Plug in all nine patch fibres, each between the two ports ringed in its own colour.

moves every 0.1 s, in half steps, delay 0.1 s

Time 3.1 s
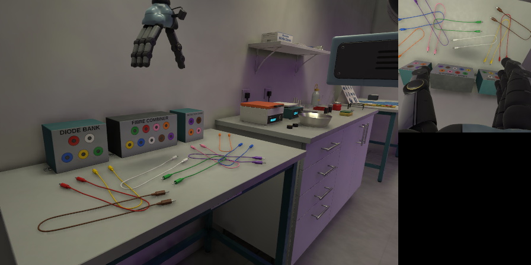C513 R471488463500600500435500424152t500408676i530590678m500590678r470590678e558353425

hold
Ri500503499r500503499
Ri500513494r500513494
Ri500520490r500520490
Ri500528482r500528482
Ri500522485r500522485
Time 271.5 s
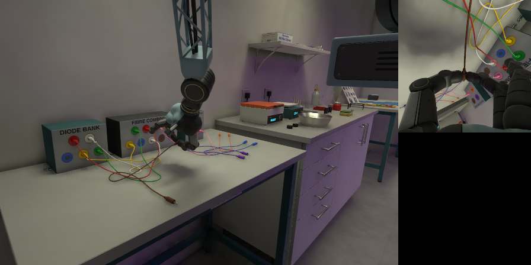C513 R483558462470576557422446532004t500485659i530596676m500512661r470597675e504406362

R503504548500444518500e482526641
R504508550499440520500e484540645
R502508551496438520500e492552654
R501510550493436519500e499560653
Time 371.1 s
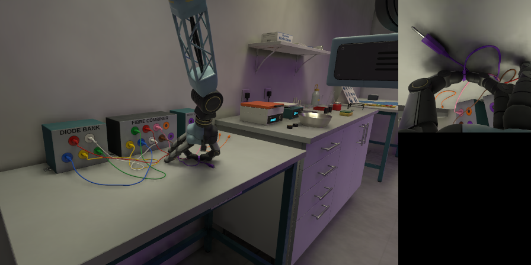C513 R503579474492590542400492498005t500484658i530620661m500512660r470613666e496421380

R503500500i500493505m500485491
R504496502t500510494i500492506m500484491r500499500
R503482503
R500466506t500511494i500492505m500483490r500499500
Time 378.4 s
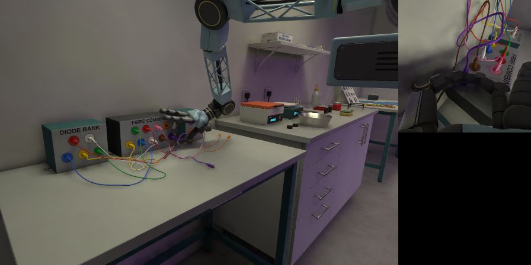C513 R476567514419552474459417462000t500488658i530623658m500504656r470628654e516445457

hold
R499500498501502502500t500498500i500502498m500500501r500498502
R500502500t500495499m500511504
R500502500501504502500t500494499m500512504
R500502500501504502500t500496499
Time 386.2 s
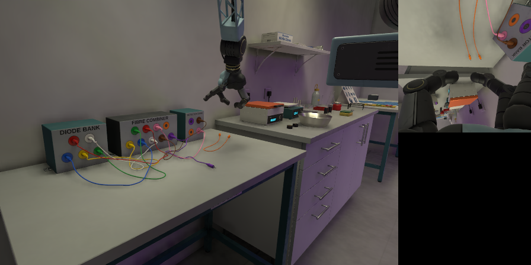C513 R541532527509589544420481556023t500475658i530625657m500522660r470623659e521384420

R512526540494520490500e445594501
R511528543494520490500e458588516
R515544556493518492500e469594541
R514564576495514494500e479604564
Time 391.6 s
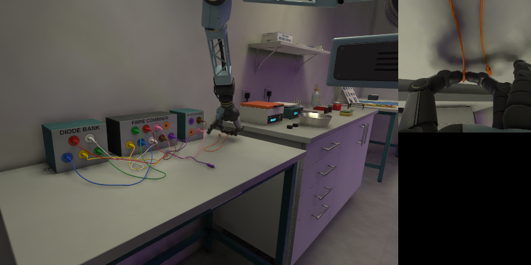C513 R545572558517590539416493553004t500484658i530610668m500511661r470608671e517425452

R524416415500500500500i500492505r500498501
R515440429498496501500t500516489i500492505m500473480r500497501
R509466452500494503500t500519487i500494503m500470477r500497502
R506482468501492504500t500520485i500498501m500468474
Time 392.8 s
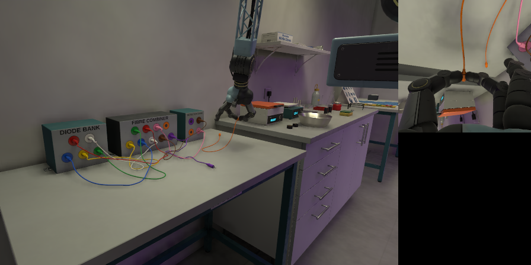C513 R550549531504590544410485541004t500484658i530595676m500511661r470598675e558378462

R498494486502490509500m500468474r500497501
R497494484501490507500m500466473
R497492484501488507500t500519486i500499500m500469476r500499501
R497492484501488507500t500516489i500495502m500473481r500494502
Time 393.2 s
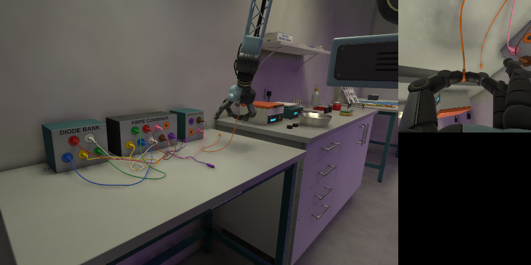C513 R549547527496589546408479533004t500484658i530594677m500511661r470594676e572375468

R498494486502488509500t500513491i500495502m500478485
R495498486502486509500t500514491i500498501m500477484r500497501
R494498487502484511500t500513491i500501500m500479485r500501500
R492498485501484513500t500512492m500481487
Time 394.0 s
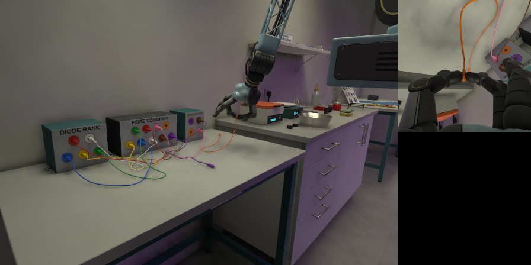C513 R546545521475586545407466513004t500484658i530592677m500511661r470592677e597376478

R494500490499484511500t500521484m500467472e612540540
R492502491499484511500e622550539
R491504492499484511500e621558538
R491504492498484513500e618562532
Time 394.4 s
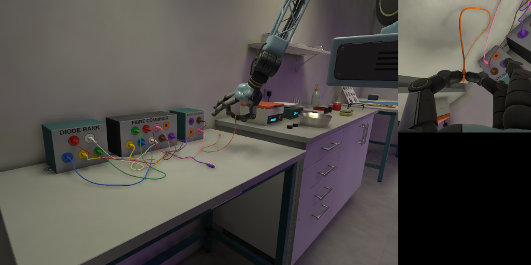C513 R544545519464584542408460502004t500484658i530594677m500511661r470594677e618383485

R491502492498484513500e613564526
R491504492498484513500e605566520
R488504492499484511500e597568516
R485506492499480514500e598578515
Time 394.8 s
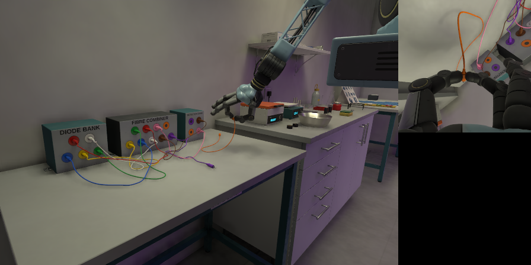C513 R541545517455581537412454493004t500484658i530594677m500511661r470594677e639395490

R479510494497472518500t500519486i500499500m500469476r500499500e607596513
R475516496493466522500t500518488m500472479e607608510
R470518497491464524500t500520486m500469476e584608508
R465522499490460525500t500521484i500501500m500467472e557600511
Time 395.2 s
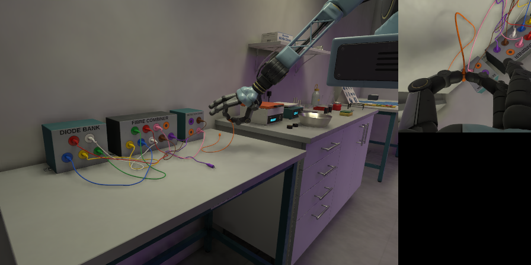C513 R537547515439576524421443478004t500484658i530593677m500511661r470593677e659412493

R457528503487456528500r500501500
R451534508484454527500m500467473
R442544516483456523500e429560541
R436550521485464519500e389546547
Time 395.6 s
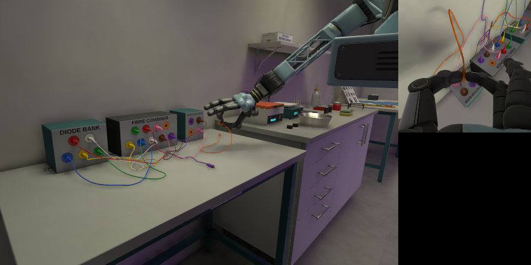C513 R528552515423564497442428462004t500484658i530594677m500511661r470594676e663430497

R432550528489478512500e377532542
R437548531497490505500t500520486i500499500m500469476r500499500e382524532
R448540532t500517488i500495502m500473480r500495502e407518521
R461532529500500500500t500513491i500494502m500478485r500494502e428512512
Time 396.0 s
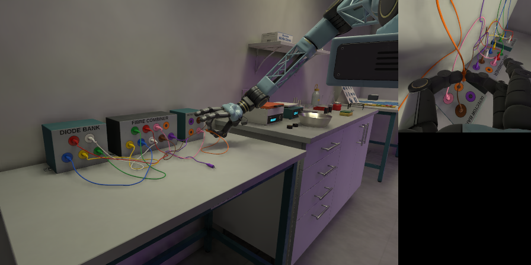C513 R516561520420555478456420459004t500484658i530594677m500511661r470594677e640438505

R477520520i500497501r500497501e453506507
R488510513t500511493m500482488r500500499e473500503
Ri500503499r500503499
R498500501t500512493i500504499m500481488r500504499
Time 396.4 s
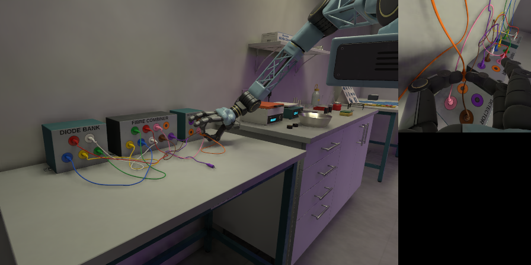C513 R508567525419555477457420459004t500484658i530589678m500511661r470589678e628439507

hold
Ri500502499
Ri500510495r500511494
Ri500521488r500521488
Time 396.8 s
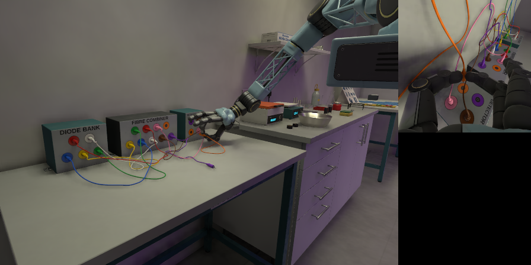C513 R508567525419555478457420459004t500484659i530593677m500511661r470594677e628439507

Ri500520488r500520488
Ri500520487r500520487
Ri500516487r500515488
Ri500512490r500512490
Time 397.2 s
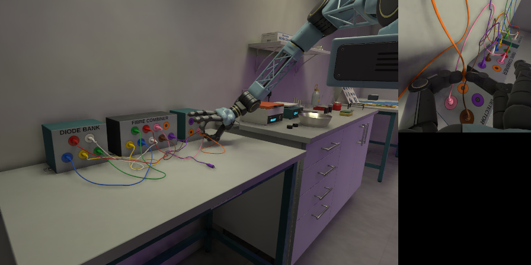C513 R508567525419555478457420459004t500484659i530614665m500511661r470615665e628439507

Rr500505495
Ri500505495r500505495
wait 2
R498506501497498500500
R497510505496498501500
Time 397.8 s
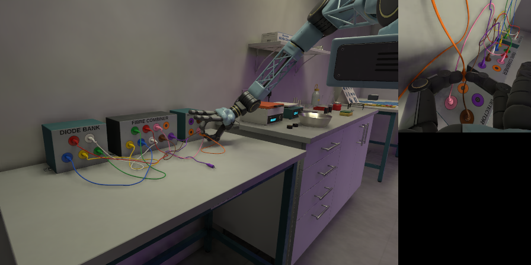C513 R508567525419555478457420459004t500484659i530622659m500511661r470622659e628439507

R491510511493498501500
R488506516493498501500
R482502519496498501500
R477500520
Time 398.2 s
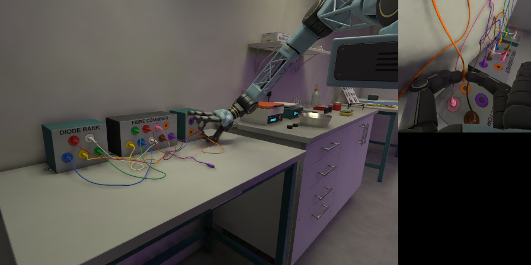C513 R506569528419553474458418462004t500484659i530622659m500511661r470622659e623442508

R480496517
R482492513
R487492509
R491494508
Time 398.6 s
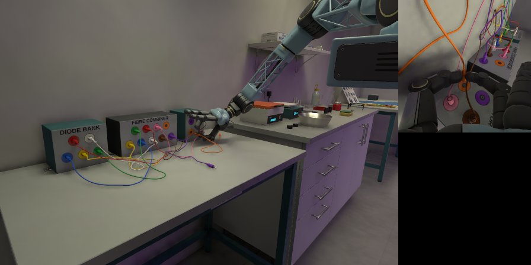C513 R502568531419553473459417462004t500484659i530622659m500511661r470622659e618442508

R492496509
R492498509e498508501
R489500509
R491500508
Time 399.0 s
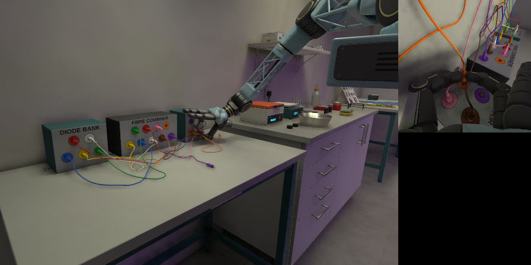C513 R500567533419553473458417462004t500484659i530622659m500511661r470622659e617442508

R493500504
R497500503
hold
hold
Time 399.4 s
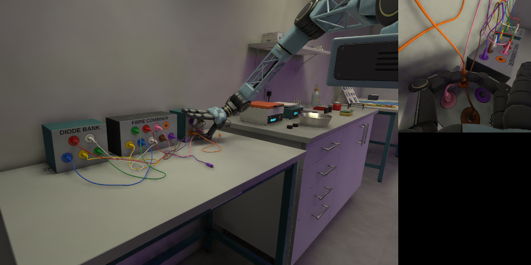C513 R499567534419553473459417462004t500484659i530622659m500511661r470622659e616443508

hold
R501500502497496500500t500504498i500502498m500495497r500502498
R503500503494494500500t500508496i500499501m500489494r500499501e472502501
R501500502496494501500t500511494i500495504m500484490r500495504
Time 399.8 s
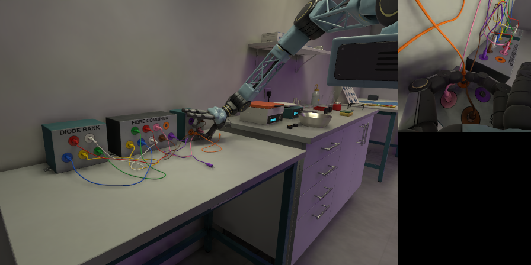C513 R500567534420552471459417462004t500484659i530622659m500511661r470622659e615443508

Rt500512493i500492506m500482489r500492506
R498500501i500491507r500491507e489498499
R495500504t500513492i500494504m500480487r500493505e480494499
R491502505t500516490i500498501m500477484r500494504
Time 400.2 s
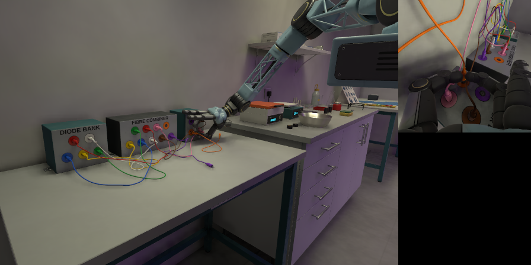C513 R500567534420551469461416462004t500484659i530611668m500511661r470615665e612443508

R491502508t500518488m500474481
R491502508t500520486i500502499m500471478r500494504
Rt500522484m500468475
Rt500524483m500466472
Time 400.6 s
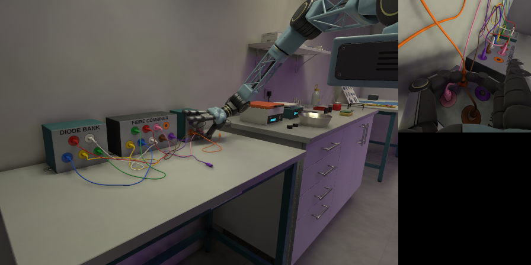C513 R499567535419550469463416460004t500484659i530605672m500511661r470614666e611444508

hold
Ri500501499m500466472
Rt500525482i500508494r500507495
Rt500526481m500467473r500512489
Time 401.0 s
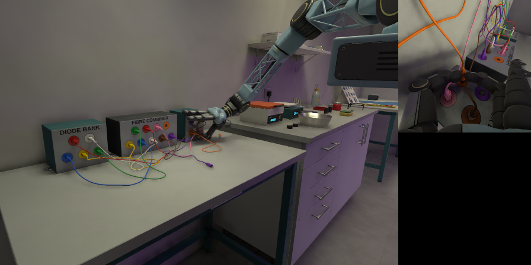C513 R499567535419550469463416460003t500483661i530606671m500509660r470614666e611444508

Ri500508494r500513488
Rt500526480i500508494m500468475r500514487
Ri500508494
Rr500506494
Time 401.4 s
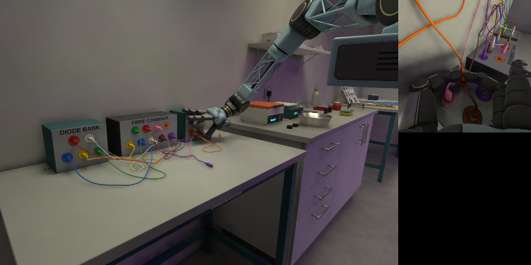C513 R499567535420551469461416462002t500483661i530610669m500509659r470625657e610443508

Ri500508494m500469476r500496503
hold
hold
hold
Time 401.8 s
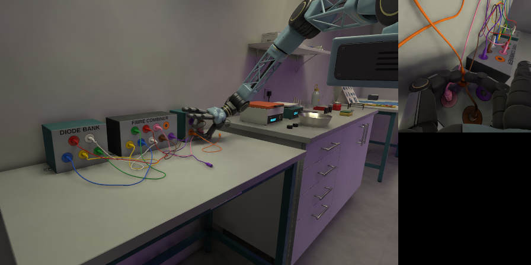C513 R499567535420552469460416463002t500483661i530618663m500509659r470624657e610443508

R496500501501502502500t500504497i500505495m500496498r500501500
R497502500t500501496m500508501
R500502500501504502500t500499496i500505496m500512501
R499502498t500498495m500512501
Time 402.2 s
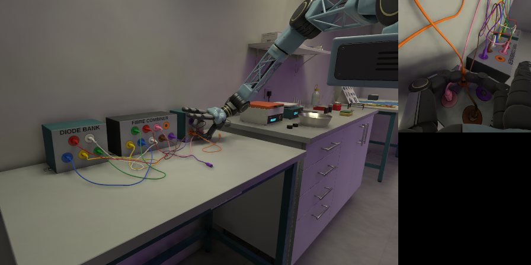C513 R499568535420551470460416462005t500483659i530619662m500511659r470625656e610443508

R500500497501502502500m500506501
R503500497t500498500i500505496m500499500
R512500489
R520500477t500500502
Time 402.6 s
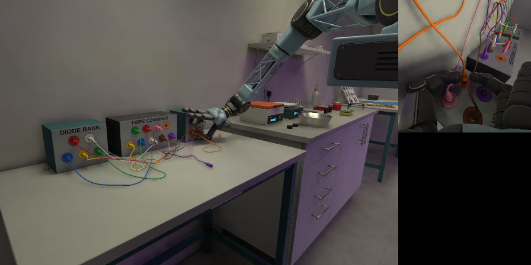C513 R499568535419551472460416462014t500481656i530623658m500519660r470625657e612443508

R523498472501504502500i500501499
R520498474503508503500
R514500485504506502500
Re521506500
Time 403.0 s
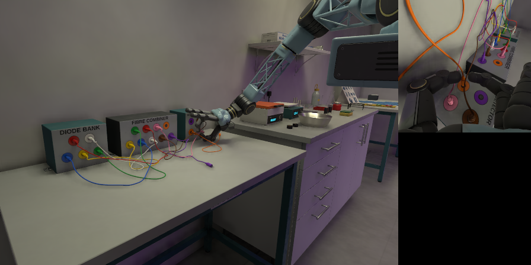C513 R504568529417550475460416463013t500481658i530625657m500517660r470625657e619442508

R497500500500500500500
hold
hold
hold
Rt500502500m500498500
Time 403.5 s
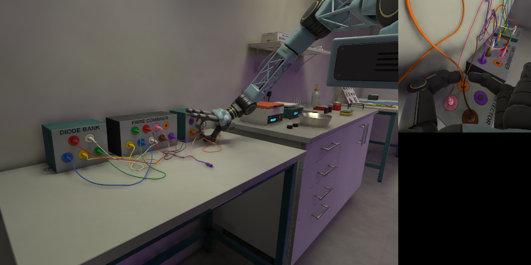C513 R504568529417550476460416462012t500481658i530625657m500517660r470625657e621442508

Rt500505500m500495500
hold
Rt500504500m500495500
Rt500504500m500495500
Rm500495500
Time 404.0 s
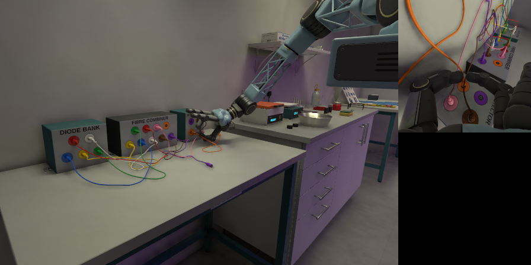C513 R504568529417550476460416462004t500485658i530625657m500512660r470625657e621442508

Rt500504500m500495500
Rt500504500m500495500
Rt500504500m500495500
R497500503t500505499m500494499
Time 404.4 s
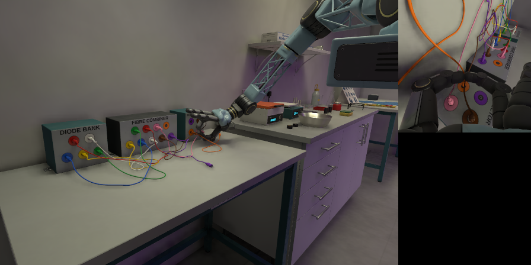C513 R504568529417550476460416463000t500488658i530625657m500508661r470625657e621442508

R492500507t500505499
R486500512t500506498
R481500514t500501499m500497498
R479500516t500509494i500496503m500483489r500498502
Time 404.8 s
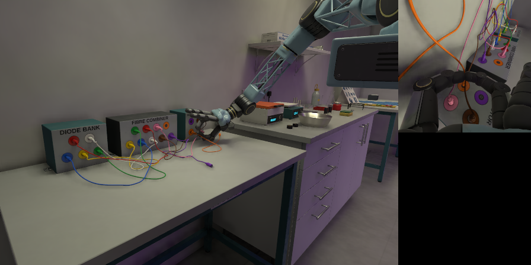C513 R503568530417550476460416463000t500490659i530625657m500508662r470625657e620443508

R479500516t500517487i500493506m500472478r500494505
Rt500522484i500493506m500465471r500491508
Ri500492506r500491507
Ri500492506r500492506
